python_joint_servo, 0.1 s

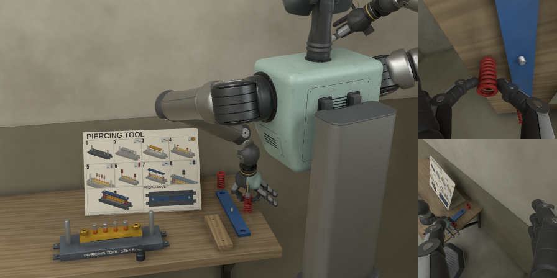R joints 56 131 -24 138 -34 31 -157, 412 -347 631, 71 34 -62, 52 -85 13, 126, tips 0 -75 145, 23 74 147, 0 74 147, -23 74 147. L joints 73 9 -117 96 -45 -35 41, 446 -56 57, 28 -21 -94, 60 80 0, 24, tips 0 22 145, 23 -100 131, 0 -20 146, -23 -97 134. Torso joints 904. Base. Camera -1102 933 1106, 81 -43 -41, -47 -88 1
right.servo_j([0.975, 2.294, -0.422, 2.410, -0.597, 0.535, -2.742])
right.gripper.move(0.126)
right.move_thumb(0.000, -0.075, 0.145)
right.move_index(0.023, 0.074, 0.147)
right.move_middle(0.000, 0.074, 0.147)
right.move_ring(-0.023, 0.074, 0.147)
left.servo_j([1.270, 0.161, -2.047, 1.670, -0.792, -0.607, 0.723])
left.gripper.move(0.024)
left.move_thumb(0.000, 0.022, 0.145)
left.move_index(0.023, -0.100, 0.131)
left.move_middle(0.000, -0.020, 0.146)
left.move_ring(-0.023, -0.097, 0.134)
torso.move(0.904)
base.move(0.000, 0.000, 0.000)

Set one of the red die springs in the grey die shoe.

left.servo_j([1.272, 0.161, -2.043, 1.672, -0.799, -0.607, 0.731])
left.gripper.move(0.009)
left.move_thumb(0.000, -0.009, 0.129)
left.move_index(0.023, -0.094, 0.136)
left.move_middle(0.000, 0.025, 0.117)
left.move_ring(-0.023, -0.092, 0.138)
